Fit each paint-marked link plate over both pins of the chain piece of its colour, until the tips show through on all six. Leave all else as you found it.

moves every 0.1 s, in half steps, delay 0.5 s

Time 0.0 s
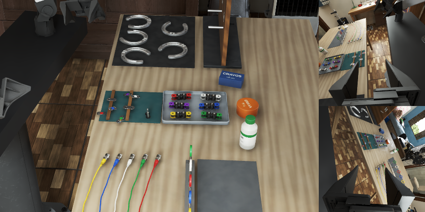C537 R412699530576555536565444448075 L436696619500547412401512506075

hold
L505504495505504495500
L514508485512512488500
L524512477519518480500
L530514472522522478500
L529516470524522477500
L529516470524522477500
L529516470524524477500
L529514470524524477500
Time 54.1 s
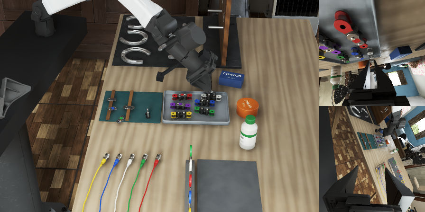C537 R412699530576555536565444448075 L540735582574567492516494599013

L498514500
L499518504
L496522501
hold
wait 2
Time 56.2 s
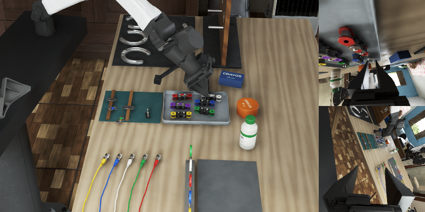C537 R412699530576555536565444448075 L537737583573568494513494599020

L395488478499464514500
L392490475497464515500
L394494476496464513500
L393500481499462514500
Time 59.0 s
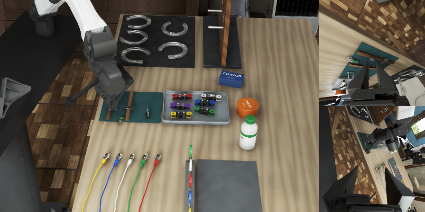C537 R412699530576555536565444448075 L464741569527590535437489577020

L497510505500500502491
hold
L496512499500500502496
hold
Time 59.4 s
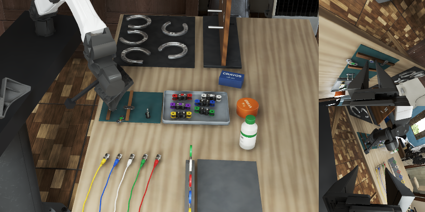C537 R412699530576555536565444448075 L463742569527590535437490577020

hold
hold
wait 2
L508492497500502500500
L522474496497506496500
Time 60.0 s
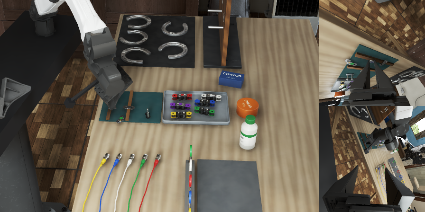C537 R412699530576555536565444448075 L463742570527590535437489577013

L552460497496514491500
L582452504496522487500
L605448506493528481500
L615450508492532477500
L619458507492536477500
L618468511494536477500
L616476512494534477500
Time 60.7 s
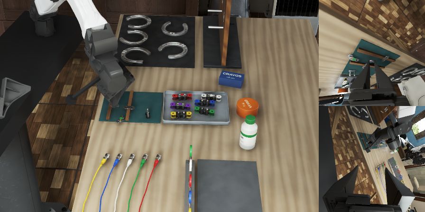C537 R413699530576555535565444448075 L467738569530589533440491579013

L616482514494534477500
L618490509494536477500
L616496510494534479500
L609506509494532479500
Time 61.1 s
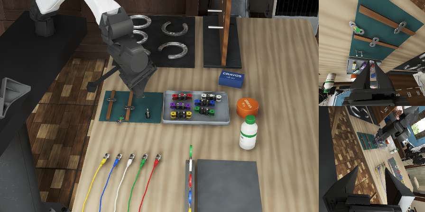C537 R412699530576555536565444448075 L489730571548585521457501590013

L599520511494530481500
L577532511496524487500
L557538510498518490500
L534536508
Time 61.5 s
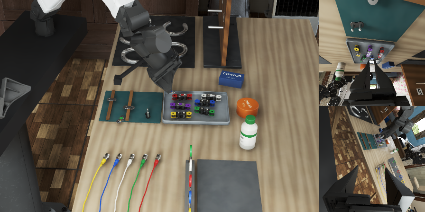C537 R412699530576555536565444448075 L511728573563578505481510598013

L519526505500504498500
L509516503
L504510497
hold
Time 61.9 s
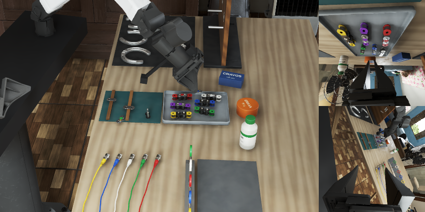C537 R412699530576555536565444448075 L530730575572568488502515599013

hold
L502506502
hold
hold
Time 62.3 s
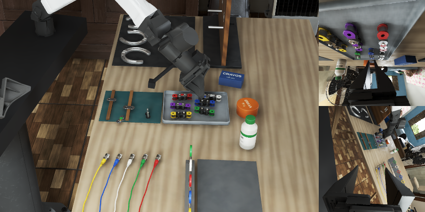C537 R412699530576555536565444448075 L534735576573567485507515599013

hold
L500510500500502498500
L498514500502504498500
L496518503
L499516504
L500514502
L498514498
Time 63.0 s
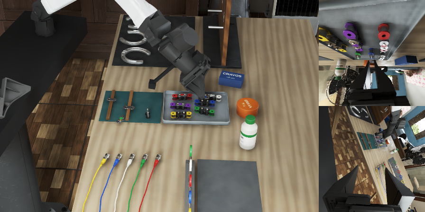C537 R412699530576555536565444448075 L535735576573567485507515599013

L500514502
L498516500
L496520501
L496520501
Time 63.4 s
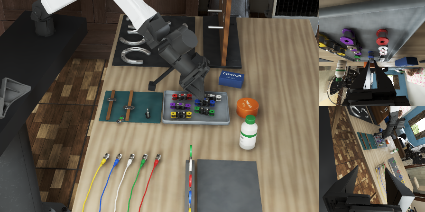C537 R412699530576555536565444448075 L534737576574566484508514599013

L494520503
hold
L495522505
hold
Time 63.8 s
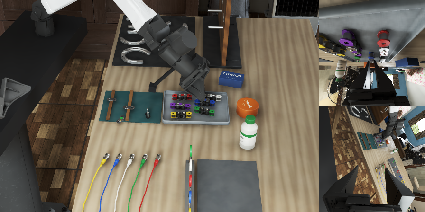C537 R412699530576555536565444448075 L535738576574565484508515599013

hold
L492522503501500504510
L494522503501500504507
L491524504503502506500
L492518503
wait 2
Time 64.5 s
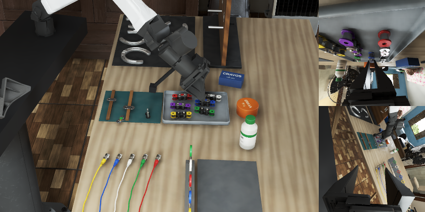C537 R412699530576555536565444448075 L535738575575565484508515598015

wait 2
L490494500502506502500
L479478496502514500500
L465464496502526500500
L453458488500536498500
L452458480499540494500
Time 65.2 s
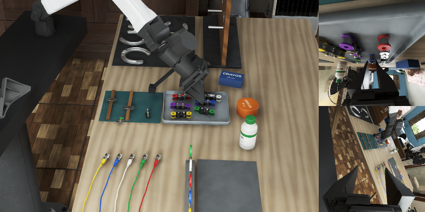C537 R412699530576555536565444448075 L535739575574565483509515598020

L449464477499542494500
L447474477499542494500
L444482480499542494500
L444486482499542496500
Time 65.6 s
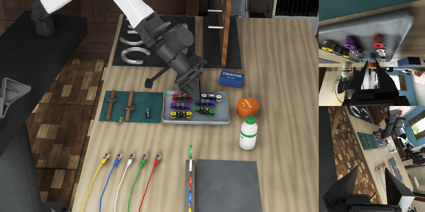C537 R412699530576555536565444448075 L529736575571566476520514597020

L444486482499544496500
L446486481499542494500
L446486481499542494500
L446488481499542496500
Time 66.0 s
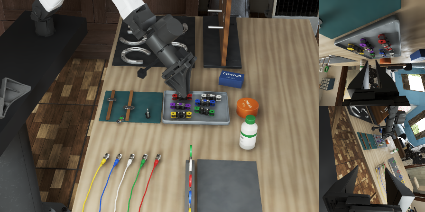C537 R412699530576555536565444448075 L520730571563564456547513587020

L446490481499542496500
L446494481499542496500
L444494484499542496500
L444496484499542496500
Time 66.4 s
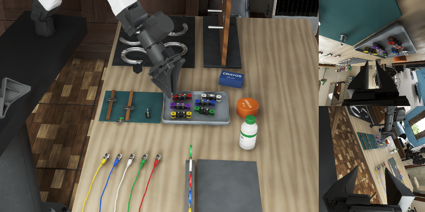C537 R412699530576555536565444448075 L509729567550563440570512571020

L444498484501544496500
L444500484501544496500
L442502484499542496500
L444504484497542494500
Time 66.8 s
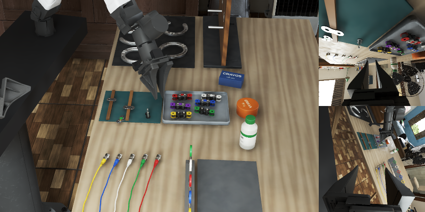C537 R412699530576555536565444448075 L499728564533561428587510548020

L444506484499542494500
L442512484499542496500
L442520484500542498500
L449530485500538498500
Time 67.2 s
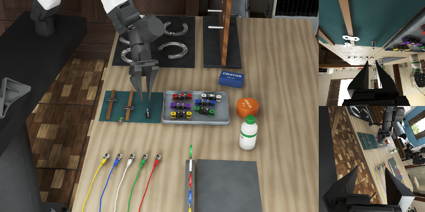C537 R412699530576555536565444448075 L488729561512562422597508521020

L457536485502532498500
L470534491502522498500
L483528495500514500500
L491518497500506500500
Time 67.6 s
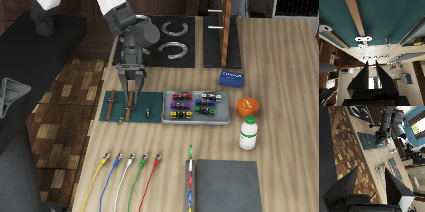C537 R412699530576555536565444448075 L477730557492560421600504494020

L496512499
L498506498
L496506499
hold
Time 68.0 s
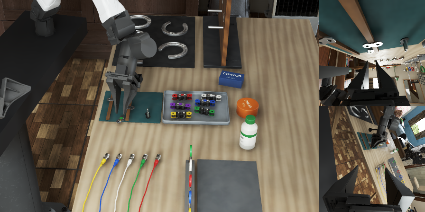C537 R412699530576555536565444448075 L470736555479561424597502475020

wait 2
L502510502502500500500
L507514503
L502516500502500500500
L502514500
L504514501
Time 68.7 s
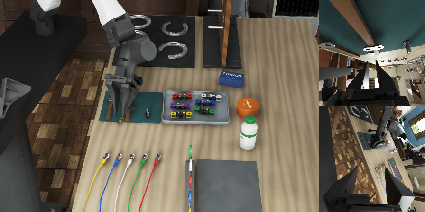C537 R412699530576555536565444448075 L470738555478561424596502474020

L500516500
L500516502
L501512506
hold
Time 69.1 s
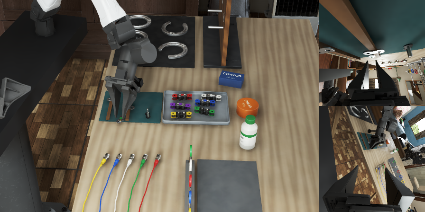C537 R412699530576555536565444448075 L470740555478562425596503474020

L497508505
hold
L497510505
hold
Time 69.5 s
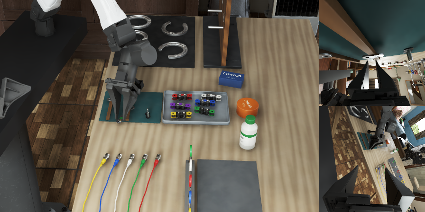C537 R412699530576555536565444448075 L470741555478562424596502474020

hold
L498500502
L498494500
L501494504503498504500
L501498506502498502500
L500500500
L502504498
L502504500500498498500
L502508502
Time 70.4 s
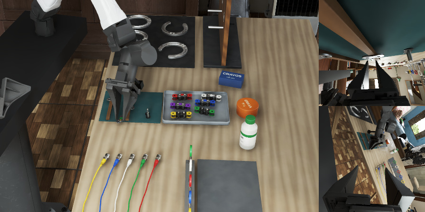C537 R412699530576555536565444448075 L470741555478562424596502473020

L501508504
hold
hold
hold
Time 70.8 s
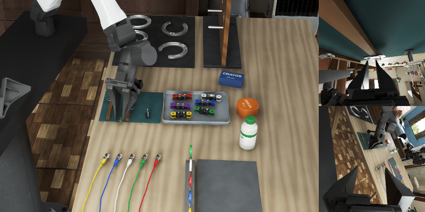C537 R412699530576555536565444448075 L470741555478562425597503474020

hold
L501508504502500500491
hold
hold
L498508502502498500496
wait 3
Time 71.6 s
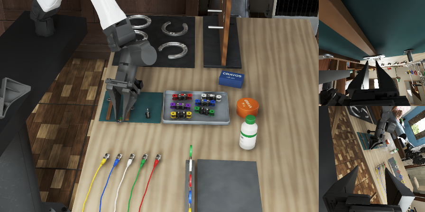C537 R412699530576555536565444448075 L470742555478562424597503475018

L501508504
hold
hold
L507490507504496501500
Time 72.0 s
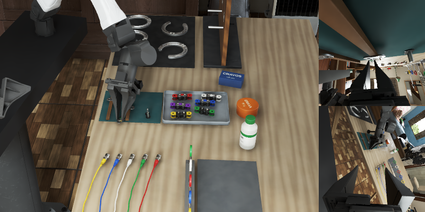C537 R412699530576555536565444448075 L470742555478561424597503475013

L516472511505492503500
L532462521508482509500
L552458529510472512500
L563464533512466512500
L565472533512466512500
L563486535513466514500
L563500533511466514500
L552520531511470514500
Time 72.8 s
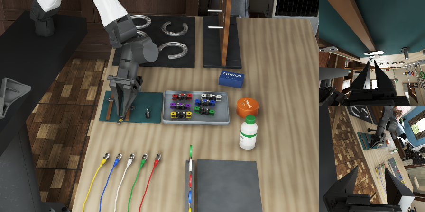C537 R413699530576555535565444448075 L472738558480563425598507480013

L539532525508478513500
L524532518506486509500
L512526510
L507518505502496502500
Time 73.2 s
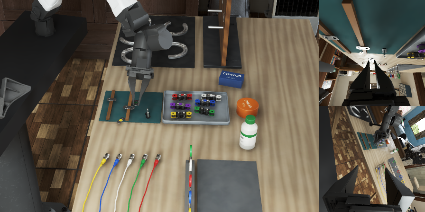C537 R412699530576555536565444448075 L484734565490568428598517503013

L506512501
hold
hold
hold
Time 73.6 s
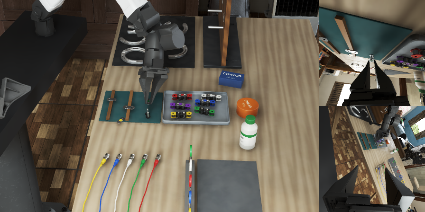C537 R412699530576555536565444448075 L492738569496571430595524519013

hold
hold
L502510502
L500516500500500500500
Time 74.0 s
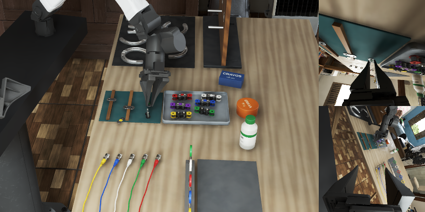C537 R412699530576555536565444448075 L492740570496572431595525521013

L500518502
L501516504
hold
L501506504500500502510
L501506504500500502505
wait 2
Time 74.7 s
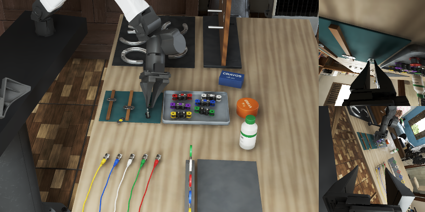C537 R412699530576555536565444448075 L492741569496572430595524520013

hold
hold
L497498509498500490500
L497488517494500479503
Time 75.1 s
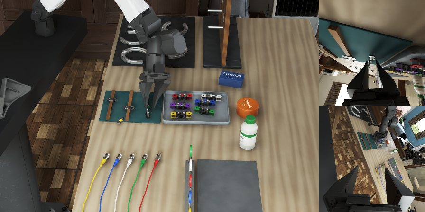C537 R412699530576555536565444448075 L493742569496571430595525520018

L498484523491500473500
L499482516489502472500
L502484512490502475500
L504488509493502481500
L505494505496500489500
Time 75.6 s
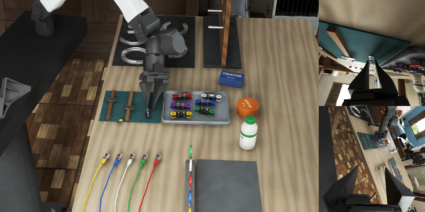C537 R412699530576555536565444448075 L492741570499571429596521520018

L503500506499500492500
hold
hold
hold
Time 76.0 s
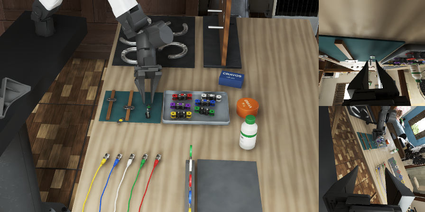C537 R412699530576555536565444448075 L491739573509566425598507518021

hold
hold
L504504501
L502512502
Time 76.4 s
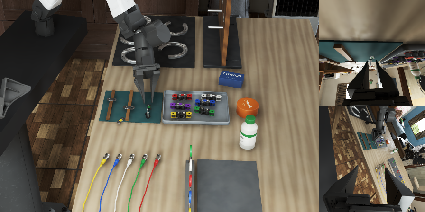C537 R412699530576555536565444448075 L491740574511565425598503517021

L503516504
L503520506
L497520505
L495520507
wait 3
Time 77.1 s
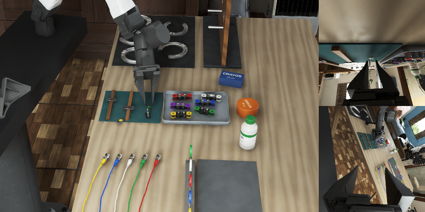C537 R412699530576555536565444448075 L492741574512564424598502517021

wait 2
L497514507
L496516509504498501490
L496516509
hold
L498518511504498501496
hold
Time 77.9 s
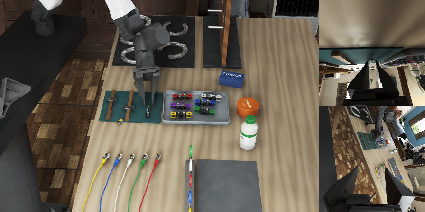C537 R412699530576555536565444448075 L492742574512563424599502517021

L496516509
hold
hold
hold
hold
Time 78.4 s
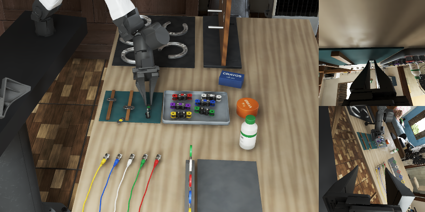C537 R412699530576555536565444448075 L492742574512563423599502517013

L501498508505492503500
L509480504505486503500
L527462501503474504500
L545452492498466500500
L558450483496460499500
L558456482496460499500
L558462482496458499500
L556470482494458501500
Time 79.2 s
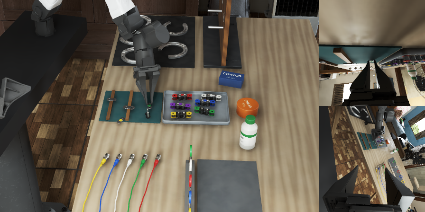C537 R412699530576555536565444448075 L492741574515565425597504523013

L554478482494460501500
L554486484496460503500
L554492486498460502500
L552496487498458502500
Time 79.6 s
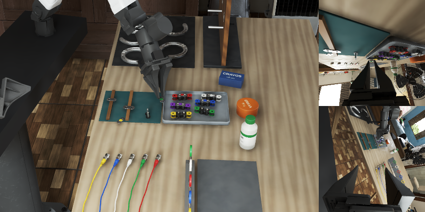C537 R412699530576555536565444448075 L502733572534564431588505548013

L550498487496458503500
L552500487496460503500
L554506486496460503500
L552514487497460505500
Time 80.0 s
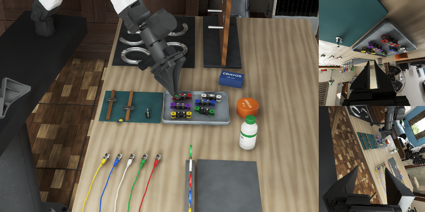C537 R412699530576555536565444448075 L513729570551563441571508570013

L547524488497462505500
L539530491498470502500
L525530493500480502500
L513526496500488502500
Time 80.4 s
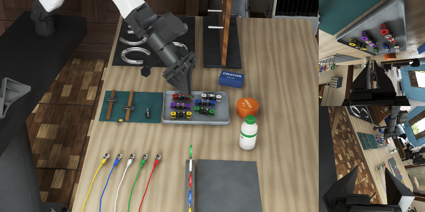C537 R412699530576555536565444448075 L523728567565562456549510586013

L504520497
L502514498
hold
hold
